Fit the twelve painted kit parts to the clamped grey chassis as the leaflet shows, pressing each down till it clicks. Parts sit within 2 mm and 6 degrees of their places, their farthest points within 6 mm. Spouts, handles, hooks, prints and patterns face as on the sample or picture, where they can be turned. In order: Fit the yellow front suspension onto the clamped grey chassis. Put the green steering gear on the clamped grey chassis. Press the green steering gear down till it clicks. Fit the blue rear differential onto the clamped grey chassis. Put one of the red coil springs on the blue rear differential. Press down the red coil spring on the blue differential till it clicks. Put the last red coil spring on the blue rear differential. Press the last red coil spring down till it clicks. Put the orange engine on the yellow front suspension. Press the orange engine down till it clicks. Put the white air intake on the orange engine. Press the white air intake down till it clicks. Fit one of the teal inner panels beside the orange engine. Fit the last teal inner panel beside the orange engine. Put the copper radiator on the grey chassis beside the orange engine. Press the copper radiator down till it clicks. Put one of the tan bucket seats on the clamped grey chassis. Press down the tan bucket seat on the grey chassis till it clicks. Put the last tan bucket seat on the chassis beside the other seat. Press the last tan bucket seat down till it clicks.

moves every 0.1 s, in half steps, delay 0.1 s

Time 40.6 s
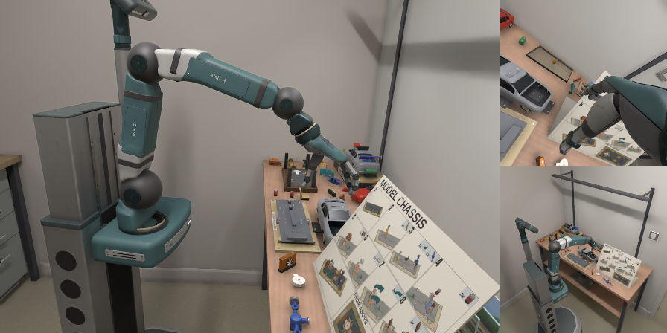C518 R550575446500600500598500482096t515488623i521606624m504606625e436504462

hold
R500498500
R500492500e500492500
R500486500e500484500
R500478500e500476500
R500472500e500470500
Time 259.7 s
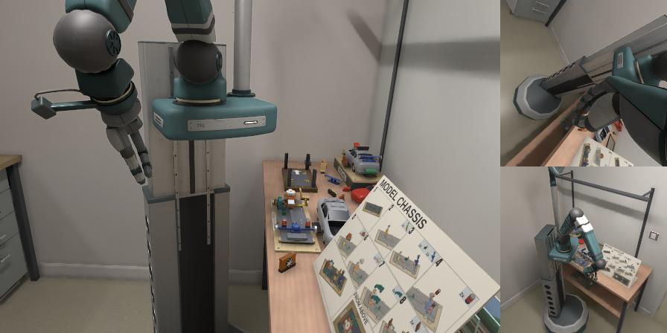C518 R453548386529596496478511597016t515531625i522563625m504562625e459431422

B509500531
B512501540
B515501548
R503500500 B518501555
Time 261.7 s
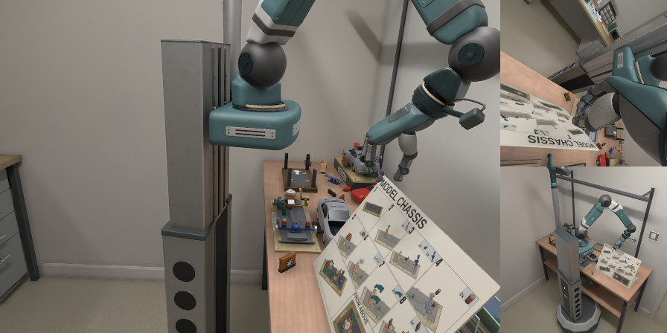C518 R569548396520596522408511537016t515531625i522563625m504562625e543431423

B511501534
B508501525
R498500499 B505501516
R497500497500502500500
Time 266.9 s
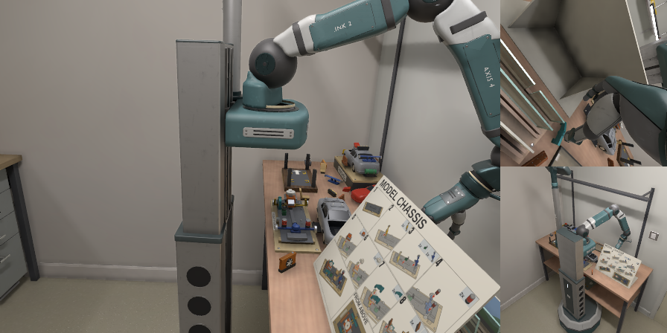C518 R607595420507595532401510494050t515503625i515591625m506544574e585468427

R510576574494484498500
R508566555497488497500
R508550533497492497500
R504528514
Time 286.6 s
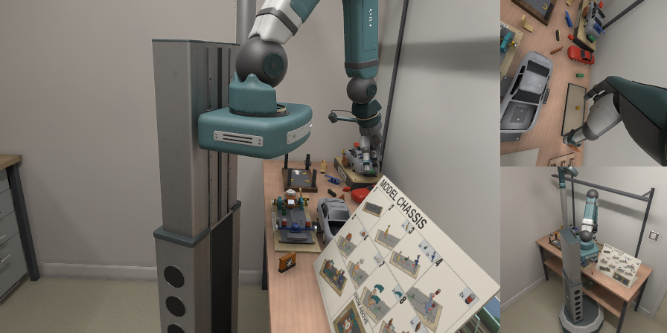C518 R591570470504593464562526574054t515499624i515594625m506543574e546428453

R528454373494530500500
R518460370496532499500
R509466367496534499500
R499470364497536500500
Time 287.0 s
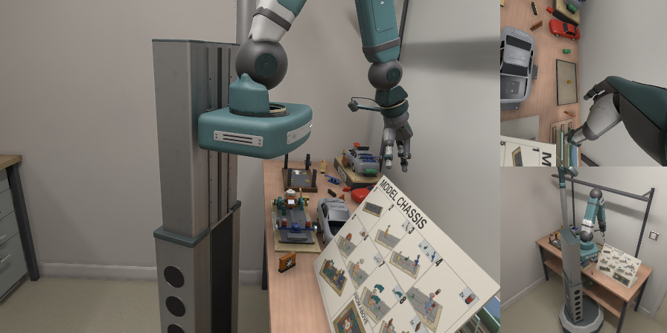C518 R595560445496592462577528557054t515499624i515594625m506543574e538423441

R490474362497538497500
R479476363497538497500
R469476365497538497500
R458480368497540497500
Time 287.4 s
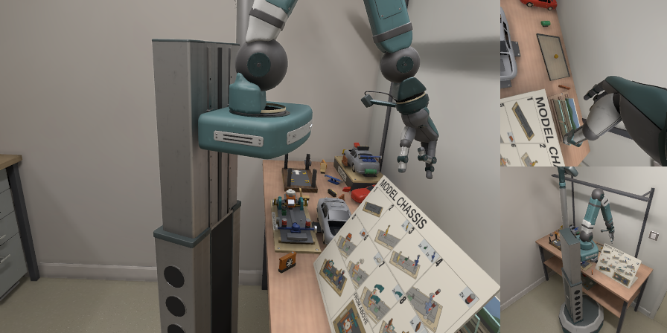C518 R593555422487592463589527537054t515499624i515594625m506543574e533421434

R447486372498542499500
R439492375498542499500
R430500382497542497500
R427512395498542496500
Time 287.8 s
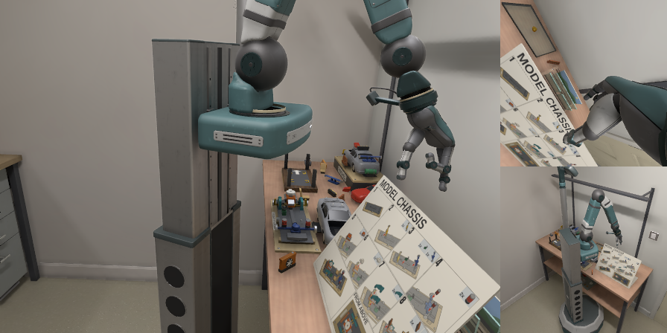C518 R583552397478592468596526509054t515499624i515594625m506543574e526420429

R427522407500540497500
R426534417500538497500
R425544425500536497500
R421558432500536497500
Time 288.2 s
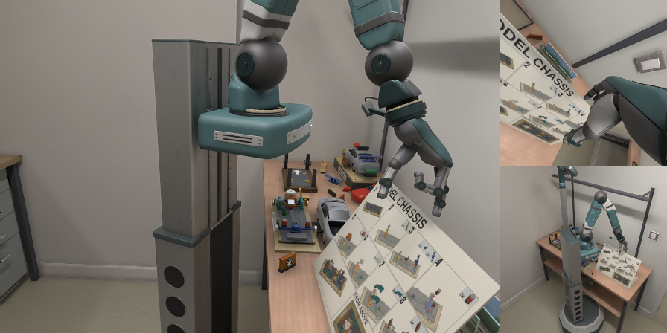C518 R568556378472593476595524480054t515499624i515594625m506543574e525421421

R417570436498536496500
R414582441498538496500
R411588447498538496500
R409590453497536497500
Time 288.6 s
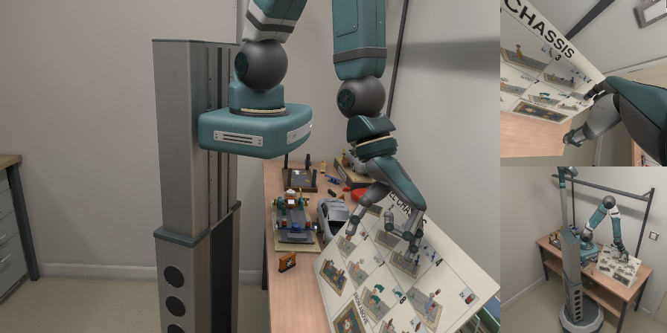C518 R552570366468594484586521455054t515499624i515594625m506543574e530428403

R408590460495536496500
R407594467494536495500
R406594474493536496500
R406592480491534495500
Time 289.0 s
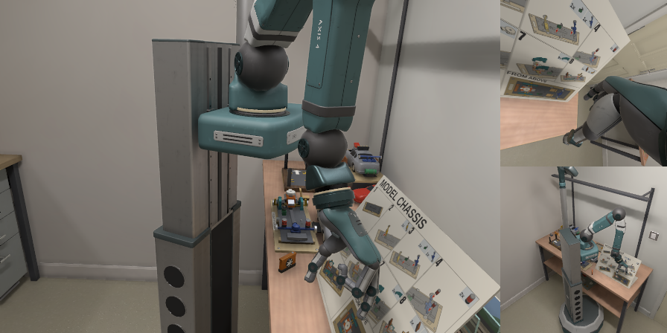C518 R532592357468594492570517430054t515499624i515594625m506543574e525450374

R411588487490534496500
R426574491491528498500
R446556495494520498500
R470530501496510499500
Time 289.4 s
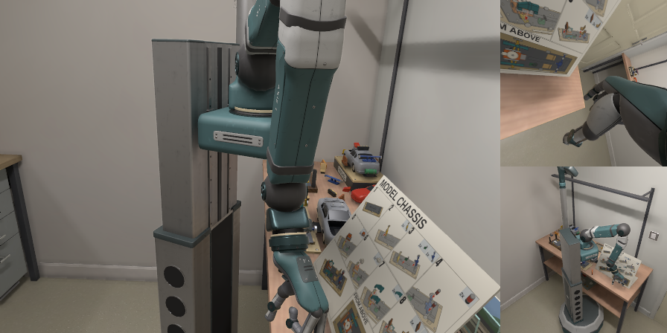C518 R515608355470595494553511416054t515499624i515594625m506543574e515469361

R489512501497504500500
R496502502
hold
hold
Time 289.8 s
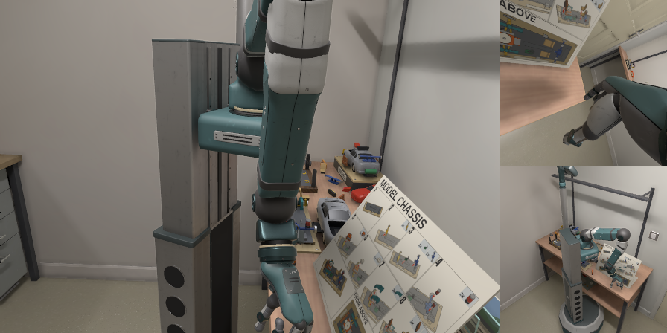C518 R513611355470595493550510414054t515499624i515594625m506543574e513471360

hold
B499500501
B496500506
R500500500 B492500513
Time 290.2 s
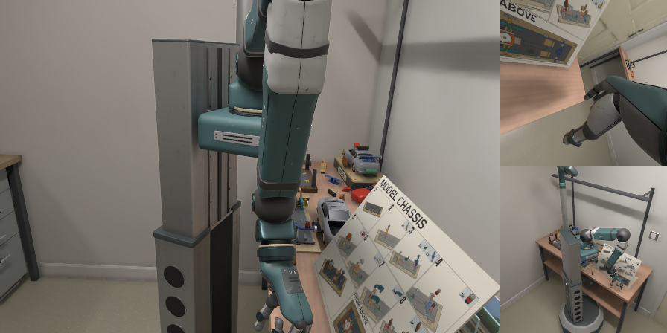C518 R513611355470595493550510414054t515499624i515594625m506543574e513471360

B488500521
B484500528
B480499535
R500500500 B477499542
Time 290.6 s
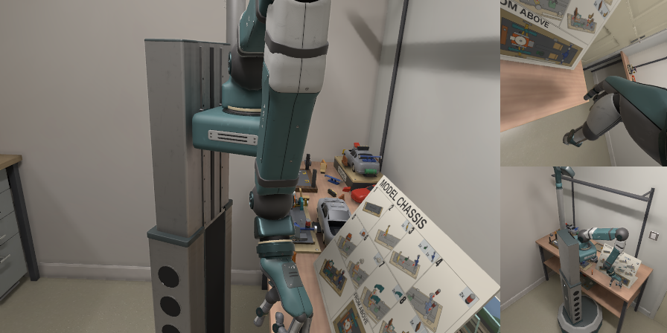C518 R513611358470595491556510418054t515499624i515594625m506543574e513471363

B473499547
R502500501 B469499552
B466498558
B463498564
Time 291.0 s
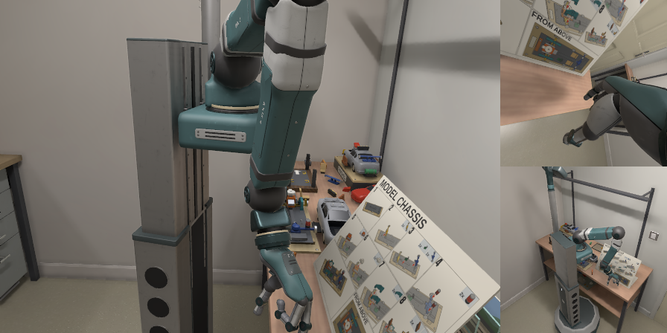C518 R515611367472595487567510427054t515499624i515594625m506543574e514471371

B461497567
B458497571
B456497574
B454497577
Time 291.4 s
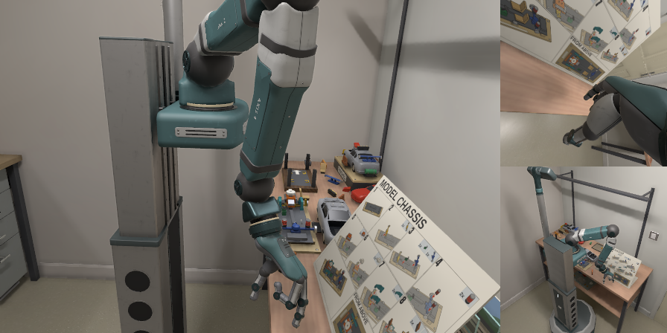C518 R514611381476595480583510445054t515499624i515594625m506543574e512471385

B453496580
B452496583
B451496583
B450496583
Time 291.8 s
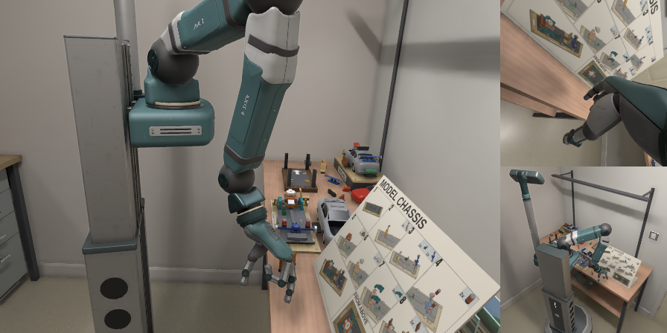C518 R509611394481595475594510467054t515499624i515594625m506543574e506471398

B450496584
R502500501 B450496585
B451496583
B452496581
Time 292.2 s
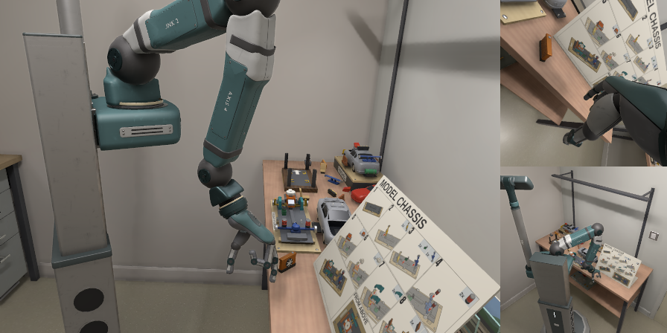C518 R501611407488595471599509492054t515499624i515594625m506543574e497471410

B453496580
B455496576
B457496573
R501500498 B459496568
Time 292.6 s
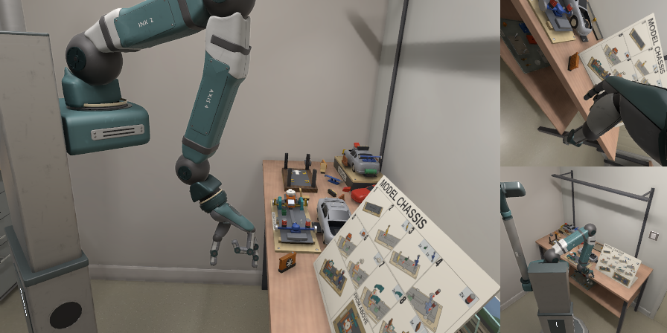C518 R491611416496595469598509515054t515499624i515594625m506543574e486471418

B461497564
B464497558
B468497554
B471497549
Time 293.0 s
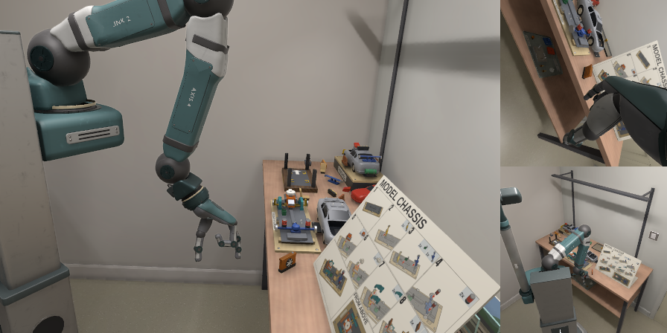C518 R482611420501595469595509531054t515499624i515594625m506543574e479471422

B474498542
B478498535
B482498528
B485498523
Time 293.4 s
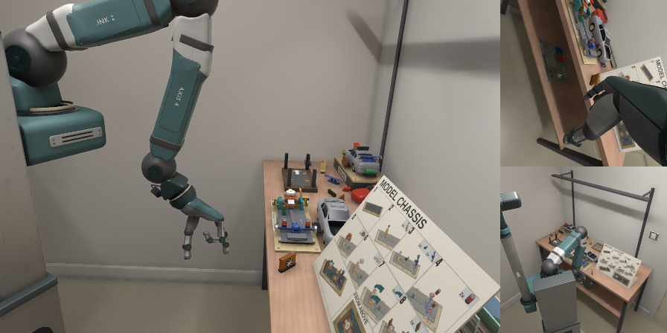C518 R475611423505595469589509544054t515499624i515594625m506543574e470471425

B489499516
R500500497 B494499510
hold
hold
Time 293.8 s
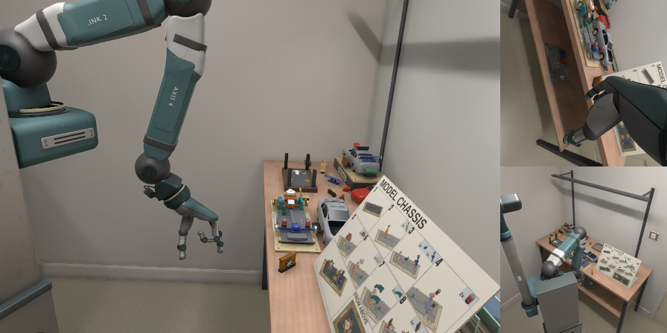C518 R473611423506595469588510547054t515499624i515594625m506543574e468471424

hold
hold
R500500500
hold
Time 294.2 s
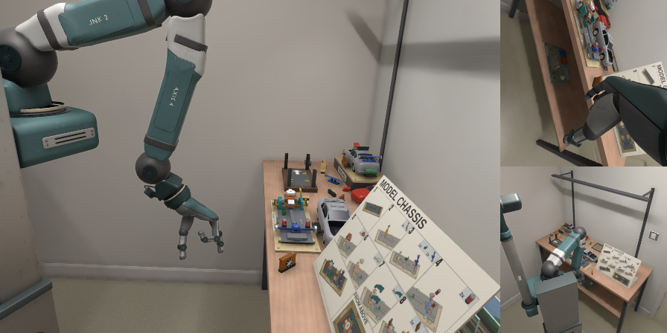C518 R473611423506595469588510547054t515499624i515594625m506543574e468471424

hold
hold
hold
R523500501498498499500t500505500i500495500 B500500500
R550502503497496495500
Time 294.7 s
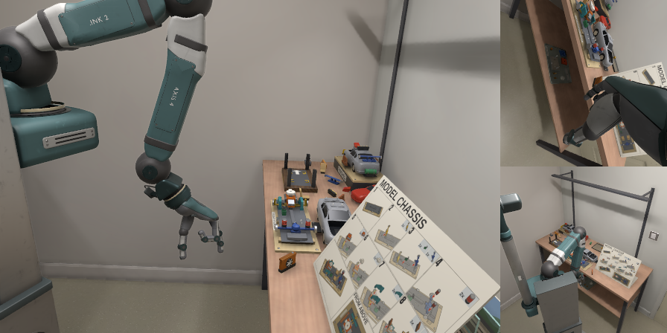C518 R474611424506595469588510547054t515500624i515594625m506543574e468471425

R578502507497492492500t500505500i500495500
R599504511495490490500t500505500i500495500
R613502513494488489500i500495500
R616502513494488489500t501517499i501483499m500500498
